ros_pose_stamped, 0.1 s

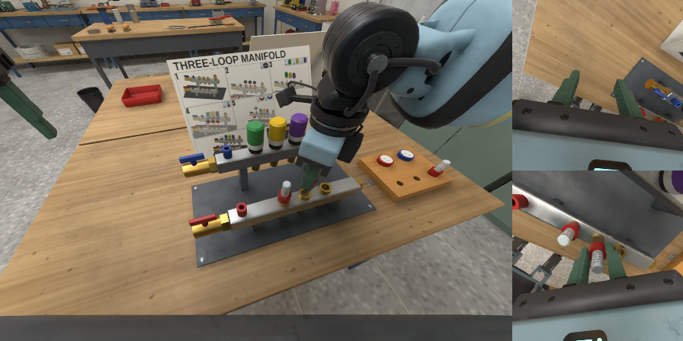R 416 -105 148, -1 1 -100, 85 -52 -1, 25. L 397 329 262, 0 0 -100, 57 -82 0, 56. Base. Head 0 49. Camera 209 0 407, 66 0 -75, 0 -100 0
right_pose: {position: {x: 0.4160, y: -0.1054, z: 0.1481}, orientation: {x: -0.873, y: -0.488, z: -0.001, w: 0.008}}
right_gripper: {position: 0.0255}
left_pose: {position: {x: 0.3972, y: 0.3286, z: 0.2625}, orientation: {x: -0.955, y: -0.298, z: 0.000, w: 0.002}}
left_gripper: {position: 0.0556}
base: {forward: 0.0000, left: 0.0000, turn_left: 0.000}
head: {pan: -0.001, tilt: 0.850}

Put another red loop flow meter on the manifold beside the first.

right_pose: {position: {x: 0.4150, y: -0.1064, z: 0.1461}, orientation: {x: -0.873, y: -0.487, z: -0.001, w: 0.008}}
right_gripper: {position: 0.0002}
left_pose: {position: {x: 0.3971, y: 0.3288, z: 0.2624}, orientation: {x: -0.955, y: -0.298, z: 0.000, w: 0.002}}
base: {forward: 0.0000, left: -0.0002, turn_left: 0.000}
